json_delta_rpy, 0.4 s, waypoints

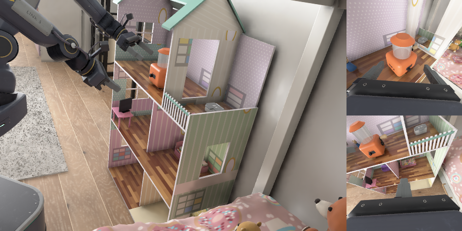R 461 278 788, 48 62 -62, 67 -72 -20, 0. L 440 588 836, 89 0 -45, 0 -100 0, 110. Camera 849 -546 1161, -19 88 -44, 95 28 15

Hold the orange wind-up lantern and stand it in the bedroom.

{"right": {"position": {"x": 3.6, "y": 56.8, "z": 1.0}, "rotation": {"roll": 7.3, "pitch": -13.1, "yaw": 9.0}}, "left": {"position": {"x": 12.5, "y": 14.1, "z": 0.4}, "rotation": {"roll": -0.2, "pitch": -6.6, "yaw": 0.2}}}
